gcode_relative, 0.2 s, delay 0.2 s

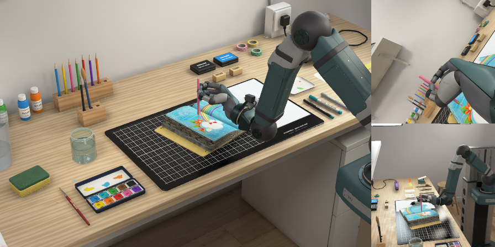R 254 -567 912, 79 -58 22, -59 -80 0, 0, tips 18 37 107, 19 53 108, 6 45 63. Camera 1158 752 1832, -46 -70 -55, -83 56 -2

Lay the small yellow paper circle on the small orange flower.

G91 G1 X10.8 Y5.6 Z1.2 A2.4 B6.8 C0.6 S0.0
